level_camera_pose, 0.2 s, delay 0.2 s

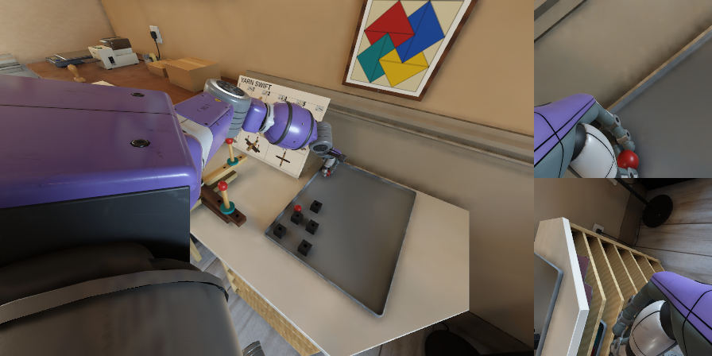R 75 499 -103, -23 15 96, 74 66 8, 4, tips 15 37 125, 21 56 125, 4 56 125, -12 57 122. L 235 491 544, 0 100 0, -68 0 -74, 17, tips 15 -29 124, 25 -61 126, 6 -61 125, -10 -40 61. Base. Head 63 44. Camera 511, 0 70 72, 100 0 0
R519625224477515596574566508004t500500500i500500500m500500500r500500500 L559623386500600500432500426017t500500500i500500500m500500500r500500500 B500500500 E500500

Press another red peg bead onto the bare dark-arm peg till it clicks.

Rt501501499 L559621386500600500432500426002t501490498i499506498m500504499r500499496
